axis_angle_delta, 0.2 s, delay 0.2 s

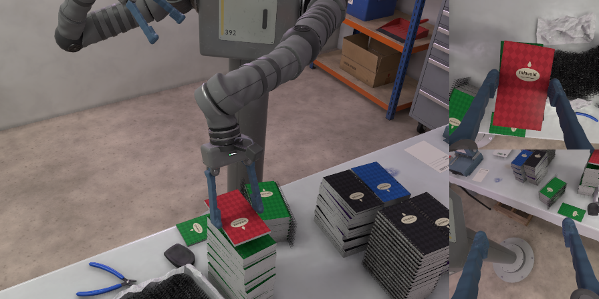R 306 -192 448, 15 72 -68, 96 -26 -6, 124. L 775 95 247, 27 21 -94, 62 -78 0, 83. Camera 1462 204 934, -79 -16 -60, -20 98 1

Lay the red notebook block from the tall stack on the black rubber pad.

right position: 0.0 0.0 0.0
left position: -2.0 -5.6 0.3; rotation: 0.06 0.03 -1.00 16.3; gripper: 6.6
